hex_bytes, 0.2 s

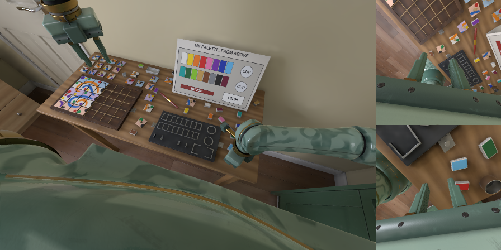R 174 542 143, 1 100 1, 65 -1 76, 37. L -284 287 384, 0 100 -1, 93 0 37, 44. Base. Camera 584, 0 88 47, 100 0 0

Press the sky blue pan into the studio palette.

800800800800800800A9D8008008008008008009AB800800800
